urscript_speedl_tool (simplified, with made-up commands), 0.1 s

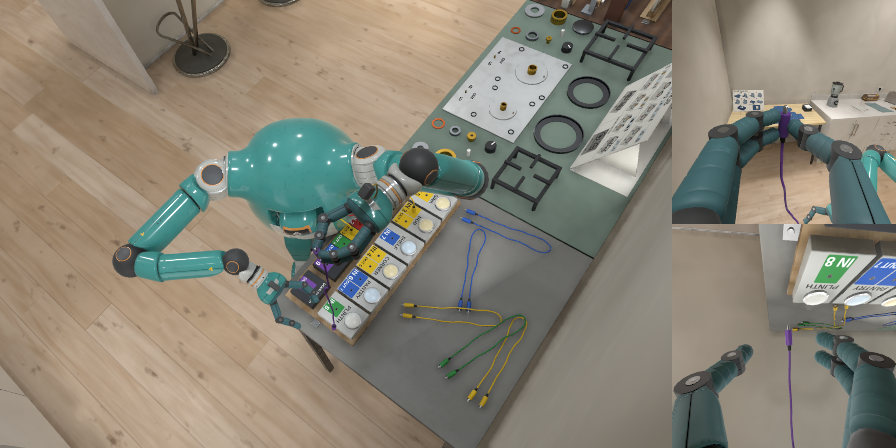R -267 1328 456, 71 55 -44, 52 1 86, 69, tips 0 -44 146, 12 43 147, -12 42 146. L -133 810 391, -77 9 -63, -63 0 77, 6, tips 0 12 145, 12 -11 146, -12 -12 146. Base. Camera 1475, -12 87 48, 99 13 0

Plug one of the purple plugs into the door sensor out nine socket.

right: speedl(in_tool([0.000, 0.000, 0.000, 0.00, 0.00, 0.00]), a=5)
right: rq_move(114)
right: set_thumb([0.000, 0.000, 0.000])
right: set_index([0.000, 0.000, 0.000])
right: set_middle([0.000, 0.000, 0.000])
left: speedl(in_tool([0.000, 0.000, 0.000, 0.00, 0.00, 0.00]), a=5)
left: rq_move(255)
left: set_thumb([0.000, 0.000, 0.000])
left: set_index([0.000, 0.000, 0.000])
left: set_middle([0.000, 0.000, 0.000])
set_base([0.000, 0.000, 0.00])
